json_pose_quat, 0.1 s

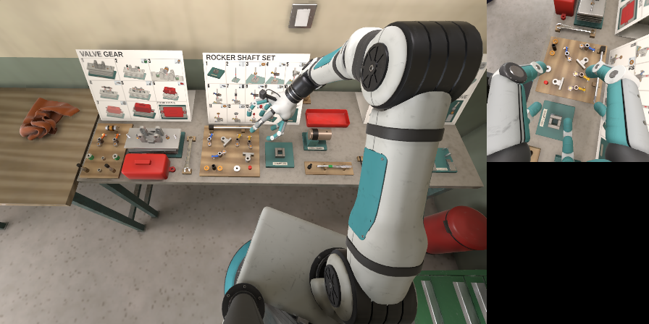R 485 325 1010, -34 49 -81, 84 -24 -49, 104, tips 0 -65 147, 55 -18 147, 34 46 147, -34 46 147, -55 -18 147. Base. Camera 1 211 1705, 41 16 -90, 36 -93 0
{"arm": {"position": [0.485, 0.325, 1.010], "rotation": [0.311, -0.787, -0.533, 0.003], "gripper": 0.104, "thumb": [0.000, -0.065, 0.147], "index": [0.055, -0.018, 0.147], "middle": [0.034, 0.046, 0.147], "ring": [-0.034, 0.046, 0.147], "little": [-0.055, -0.018, 0.147]}, "base": [0.000, 0.000, 0.000]}

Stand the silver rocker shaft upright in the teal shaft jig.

{"arm": {"position": [0.516, 0.322, 0.988], "rotation": [0.358, -0.845, -0.397, 0.000], "gripper": 0.086, "thumb": [0.000, -0.056, 0.147], "index": [0.044, -0.014, 0.147], "middle": [0.027, 0.037, 0.147], "ring": [-0.027, 0.037, 0.147], "little": [-0.044, -0.014, 0.147]}}
